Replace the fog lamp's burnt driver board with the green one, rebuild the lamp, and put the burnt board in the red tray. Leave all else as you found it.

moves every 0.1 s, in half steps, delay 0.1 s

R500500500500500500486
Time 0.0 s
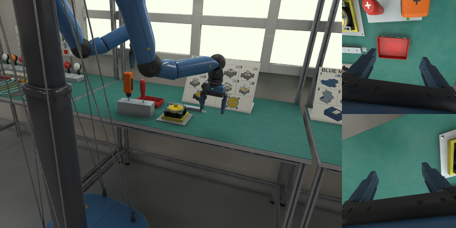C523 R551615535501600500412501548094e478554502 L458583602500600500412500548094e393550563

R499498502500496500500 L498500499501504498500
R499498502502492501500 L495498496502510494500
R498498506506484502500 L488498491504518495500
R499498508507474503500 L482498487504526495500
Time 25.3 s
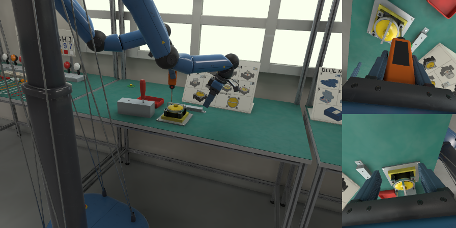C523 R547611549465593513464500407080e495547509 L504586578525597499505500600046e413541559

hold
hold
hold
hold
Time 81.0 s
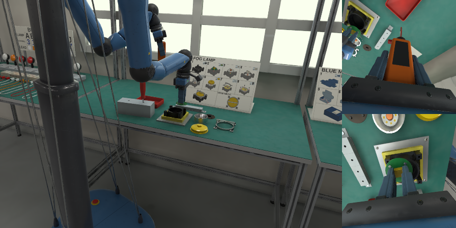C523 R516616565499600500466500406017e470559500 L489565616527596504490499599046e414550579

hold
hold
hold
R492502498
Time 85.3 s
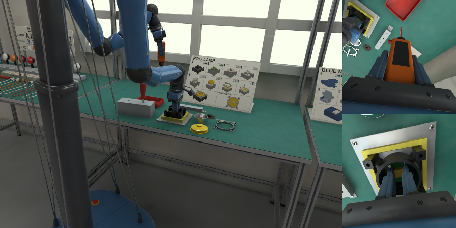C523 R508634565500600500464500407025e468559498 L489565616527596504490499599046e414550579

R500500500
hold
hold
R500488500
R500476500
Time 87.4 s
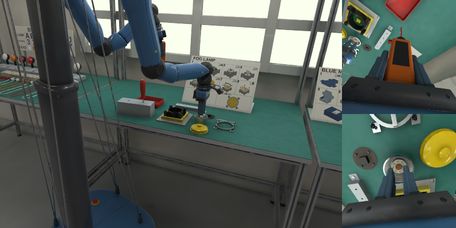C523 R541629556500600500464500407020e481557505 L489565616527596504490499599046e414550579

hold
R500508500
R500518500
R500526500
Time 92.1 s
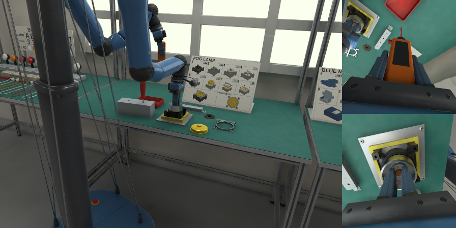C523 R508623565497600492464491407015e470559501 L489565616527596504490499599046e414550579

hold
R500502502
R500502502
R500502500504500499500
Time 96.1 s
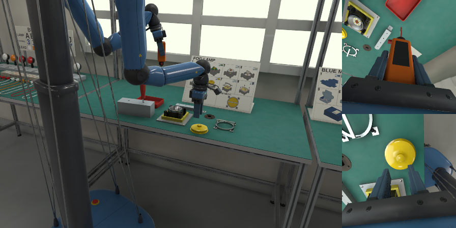C523 R535623533499600500464500407038e466560492 L489564616527596504490499599046e414550579

R508530491
R502518498
R500504500
hold
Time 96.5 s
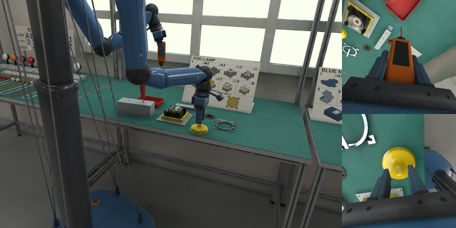C523 R537628531500600500464500407038e467560493 L489565616527596504490499599046e414550579

hold
R498514498
R498526498
R500528500
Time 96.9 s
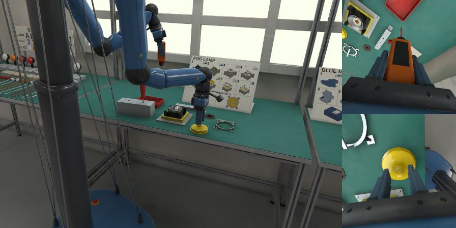C523 R536630531500600500464500407038e467560493 L489564616527596504490499599046e414550579

R500522500
hold
R500502500
R500500500500500500462
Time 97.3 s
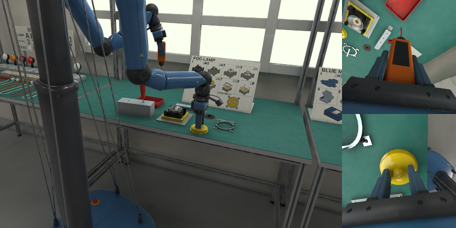C523 R536634531500600500464500407038e468560493 L489565616527596504490499599046e414550579

hold
hold
hold
hold
hold
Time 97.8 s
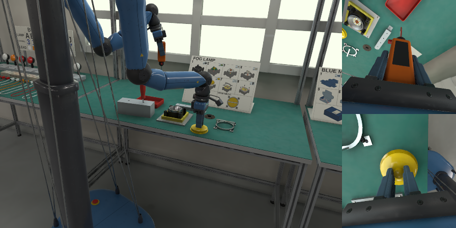C523 R537634531500600500464500407021e468560494 L489565616527596504490499599046e414550579

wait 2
R498494500
R498488500
R498470500
R497450504
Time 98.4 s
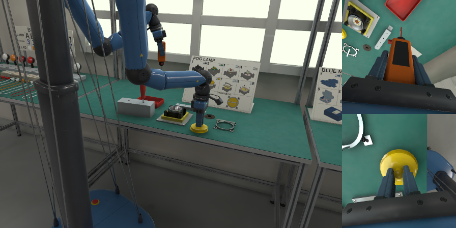C523 R536632531500600500464500407021e468560493 L489565616527596504490499599046e414550579

R487432514
R474424528
R456442546
R443470564
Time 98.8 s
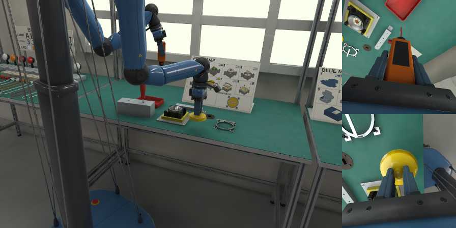C523 R533618536501600500464500407021e466560492 L489565616527596504490499599046e414550579

R435488573
R434496575
R437500573
R440502568
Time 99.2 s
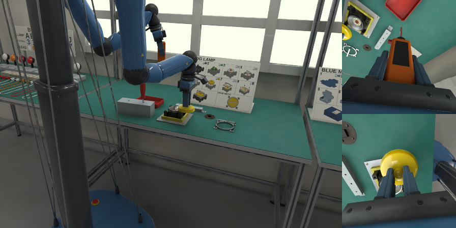C523 R519615552500600499464500407021e465560493 L489565616527596504490499599046e414550579

R448504557
R459508543
R474512530
R484512517
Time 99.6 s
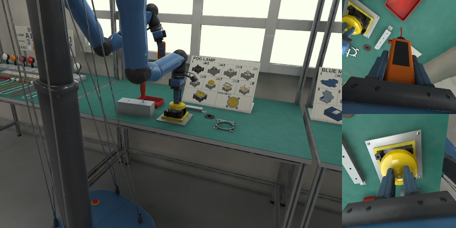C523 R510616563500600500464500407021e467560496 L489565616527596504490499599046e414550579

R493508507
hold
hold
hold
hold
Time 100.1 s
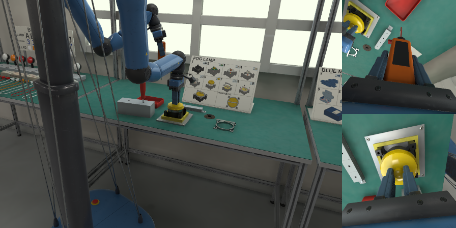C523 R508618565500600500464500407021e467559496 L489565616527596504490499599046e414550579

R502502502493500503500
R503502505487500504500
R503502507485500505500
R501502506487500506500
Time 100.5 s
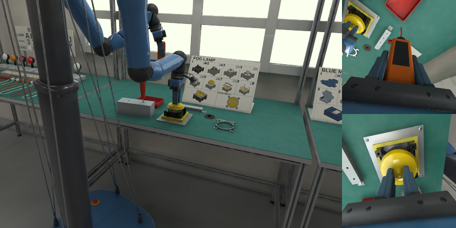C523 R508618566498600494464494407021e469559499 L489564616527596504490499599046e414550579

R502502502491500502500
R500502498
R497502493
R496502491
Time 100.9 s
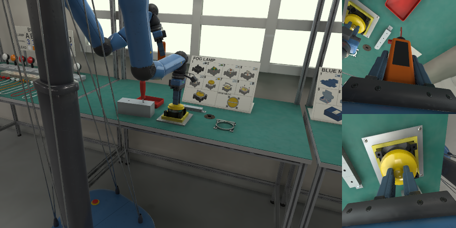C523 R509619566496599489464488407021e471559504 L489565616527596504490499599046e414550579

R497502493502500500500
R498502498504500499500
R498504498507500497500
R498504498509500496500
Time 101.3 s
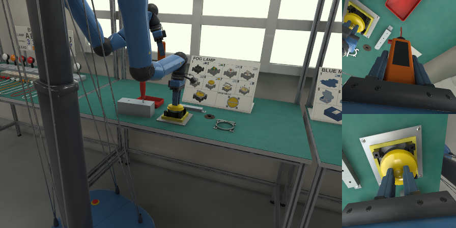C523 R508620565496599490464489407021e470559502 L489564616527596504490499599046e414550579

R498504498513500496500
R500504500515500495500
R500506500
R500506500
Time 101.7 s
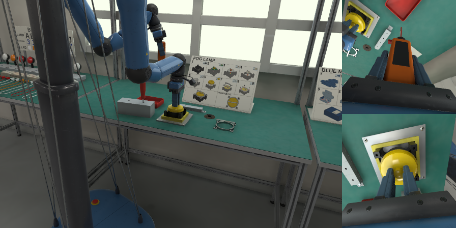C523 R508621565499600499464499407021e467559497 L489565616527596504490499599046e414550579

R500506500
hold
hold
hold
R498500500500500500517
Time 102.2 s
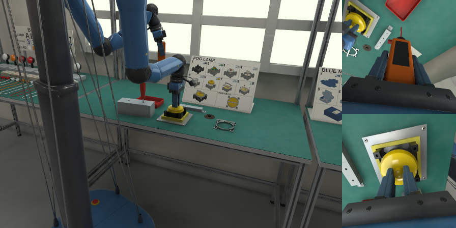C523 R508622565500600500464500407021e467559497 L489565616527596504490499599046e414550579

hold
hold
hold
hold
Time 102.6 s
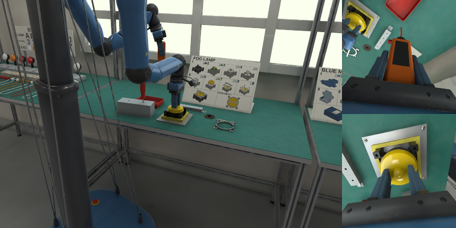C523 R508622565500600500464500407038e467559497 L489565616527596504490499599046e414550579

hold
R500490498
R507480497500500500490
R535478486
R568484477
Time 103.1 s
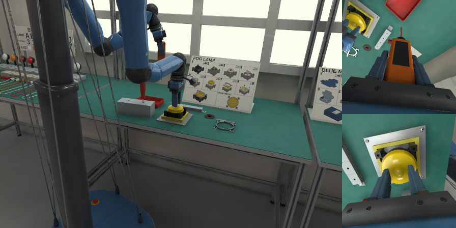C523 R509620564500600500464500407038e467559497 L489564616527596504490499599046e414550579

R590492469
R600498467
R603500465
R603500463
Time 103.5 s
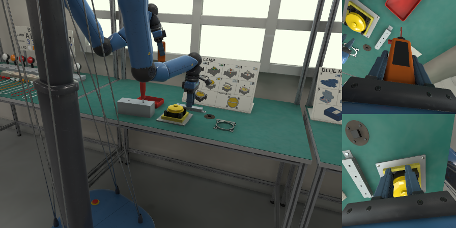C523 R529618557499600500464500407028e472559500 L489564616527596504490499599046e414550579

R601500463
R603500465
R603500465500500498500
R599504464
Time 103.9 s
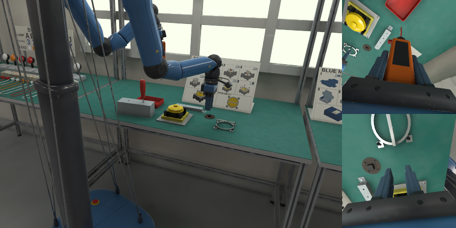C523 R552619549499600500464500407028e484556505 L489564616527596504490499599046e414550579

R587514470
R570524477
R542532486
R518532493
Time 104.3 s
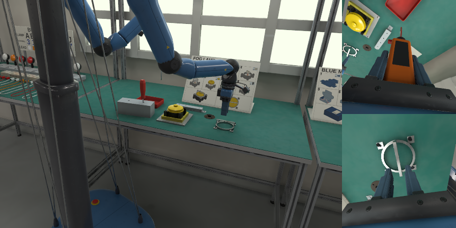C523 R568622543499600500464500407028e497552508 L489565616527596504490499599046e414550579

R505518497
hold
hold
R498500500500502500500
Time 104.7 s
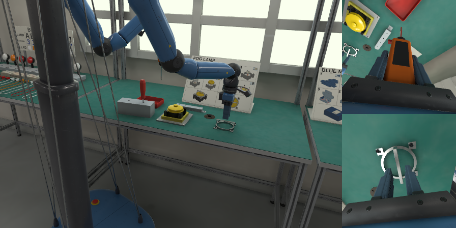C523 R570626542500600500464500407028e500550508 L489565616527596504490499599046e414550579

hold
hold
R500512500
R500526500
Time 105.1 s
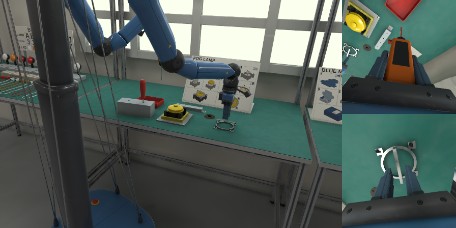C523 R570627542500600500463500407028e500550508 L489565616527596504490499599046e414550579

R500526500
R500520500
R498512500
hold
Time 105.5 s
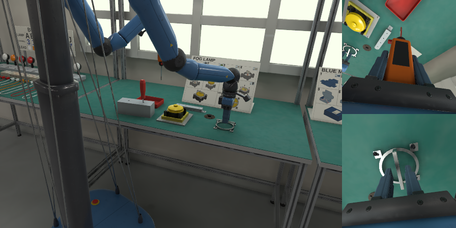C523 R570632542500600500463500407028e502549509 L489565616527596504490499599046e414550579

hold
R500498500500498500472
hold
hold
hold
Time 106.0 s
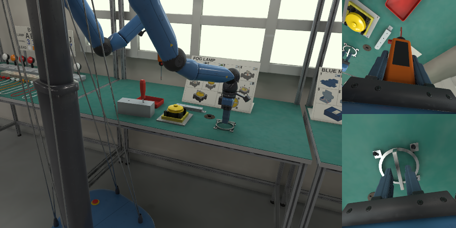C523 R570632542500600500464500407028e502549509 L489564616527596504490499599046e414550579

hold
hold
hold
hold
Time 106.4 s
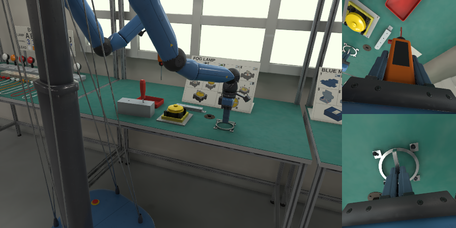C523 R570632542500600500464500407007e502549509 L489565616527596504490499599046e414550579

R498496498
R498488500
R498466500
R496442501
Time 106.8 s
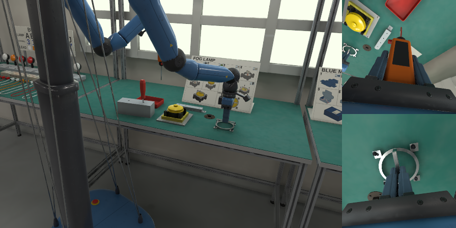C523 R570632542500600500464500407007e501550509 L489565616527596504490499599046e414550579

R485420505
R469410510
R444428518500500500500
R419454527
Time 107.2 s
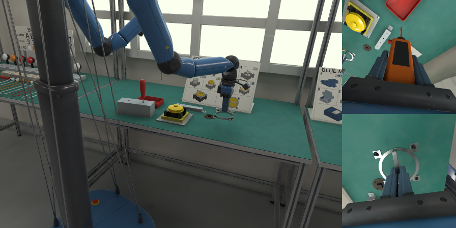C523 R567615543500600500464500407007e496552507 L489565616527596504490499599046e414550579

R404478532
R397494535
R395502535
R395500535
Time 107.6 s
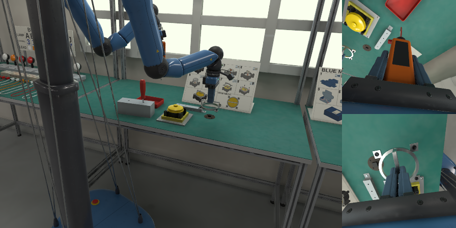C523 R550609549501600500464500407007e482557504 L489565616527596504490499599046e414550579

R395500535
R397500535
R404502532
R415504530
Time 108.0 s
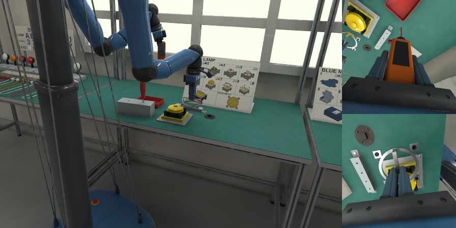C523 R525609559501600500464500407007e472559500 L489565616527596504490499599046e414550579

R432512523
R450520517
R469524510
R485522505
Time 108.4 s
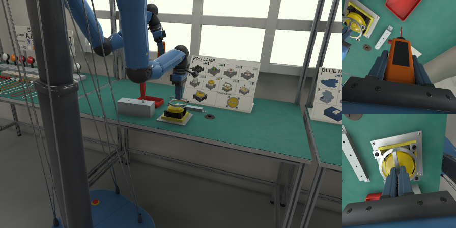C523 R510612564500600500464500407007e467559497 L489565616527596504490499599046e414550579

R491514502
hold
hold
hold
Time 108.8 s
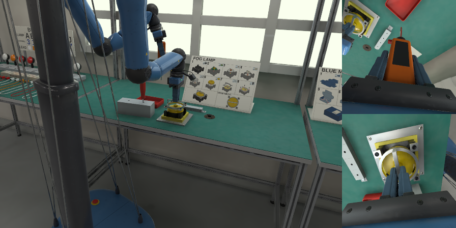C523 R508615565500600500464500407007e467559496 L489565616527596504490499599046e414550579

hold
R500502498
R502506498
R500508498
R500508500
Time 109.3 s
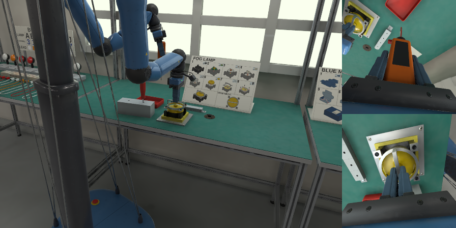C523 R508616565500600500464500407007e467559496 L489565616527596504490499599046e414550579

R498508500
R498506500
R498504500
R500504500
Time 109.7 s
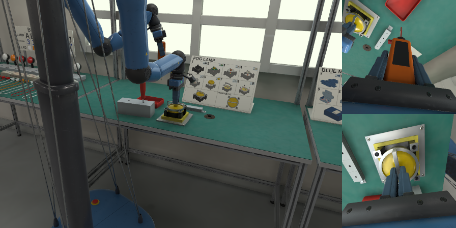C523 R508618565500600500464500407007e467559496 L489565616527596504490499599046e414550579

R500508500
R500508498
R500504498
hold
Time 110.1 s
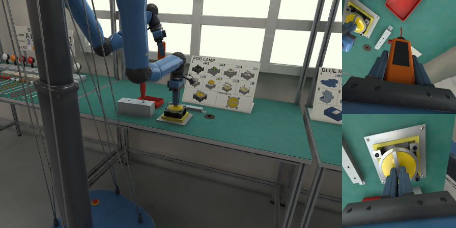C523 R508619565500600500464500407007e467559496 L489565616527596504490499599046e414550579

hold
R498500500500500500521
hold
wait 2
R500500500
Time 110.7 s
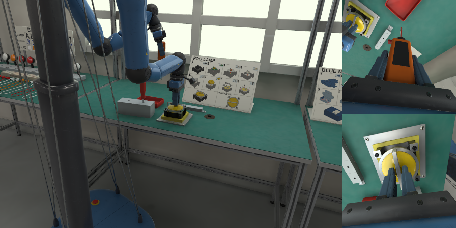C523 R508620565500600500464500407022e467559496 L489565616527596504490499599046e414550579

hold
hold
hold
R500490500 L501502486
R502478498500500500540 L504506468500502500500
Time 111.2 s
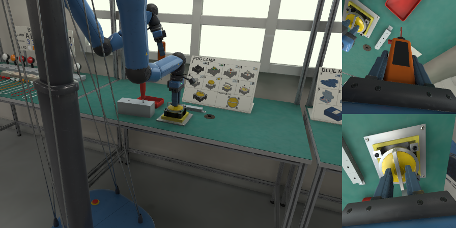C523 R508620565500600500464500407028e467559497 L489565616527596504490499599046e414550579

R522466490503500507540 L509514445500506500500
R544460482505500515540 L513520423500506500500
R566472474508500522540 L513524411500506502500
R583488469510500524540 L514526407500508502500
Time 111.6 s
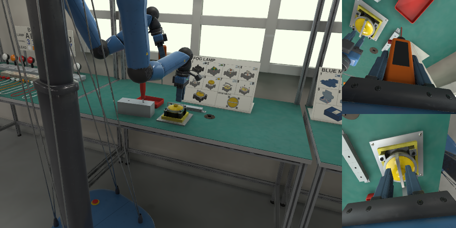C523 R515612563492600503464500407028e469559498 L490569602527596503493499600046e412552574

R592498467508500524540 L516528405498508500500
R594498467508500522540 L516528405498508500500
R592496467508500520540 L514526407500508502500
R586496468506500520540 L514526407500508502500
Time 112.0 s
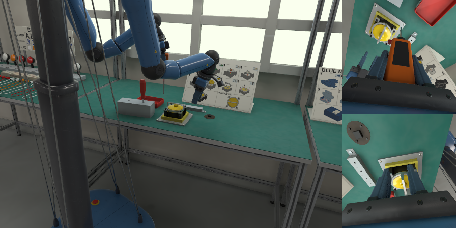C523 R532612556476597510464500407036e481557504 L493575584526596501498499600046e409555566

R566496476503500515529 L514526409498508500500
R542498484502500509500 L512522417498506500500
R518498491 L508514438498504500500
L505508462500504500500
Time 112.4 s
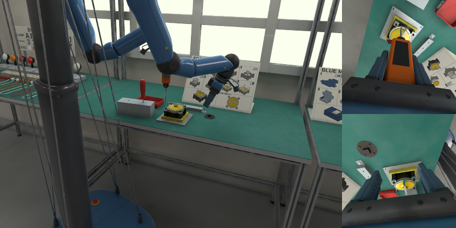C523 R547611550464592514464500407080e496552507 L496581562526597500504499600046e407555560

L501504484
R498500502
hold
hold
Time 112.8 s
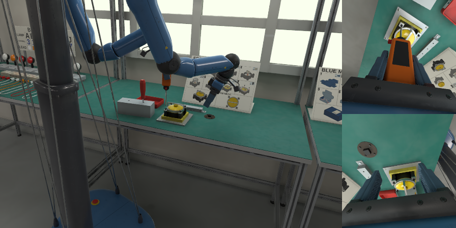C523 R547611550465593513464500407080e496552507 L497582559526597499505499600046e408555559

L500518500498500500500
L500536502
L498536502500500502500
L496524499499500504500
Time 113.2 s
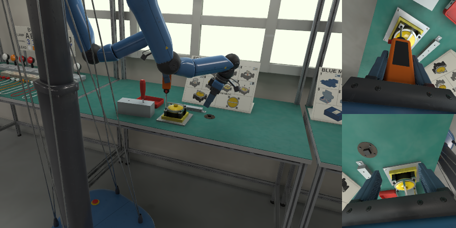C523 R547611550465593513464500407080e496552507 L497587559526597499505500600046e406556559

L494526499
hold
hold
hold
